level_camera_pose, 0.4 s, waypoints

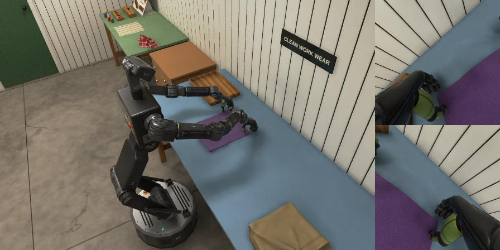R 285 1394 1449, -3 100 -2, 86 3 51, 42, tips 15 18 124, 21 76 125, 4 75 125, -12 76 121, -27 78 109. L 167 1395 1682, -4 100 0, -91 -3 -42, 42, tips 15 -18 124, 21 -75 125, 4 -75 126, -12 -76 121, -27 -77 109. Base. Camera 1419, -6 67 74, 100 9 0
R571848612497600498586503551042t500500500i500500500m500500500r500500500l500500500 L542849671496600500409497458042t500500500i500500500m500500500r500500500l500500500 B500500500

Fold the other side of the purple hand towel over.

R571851612499600499585502552042t500499500l500499500 L542851670496600500409497458043t500501501i500499500
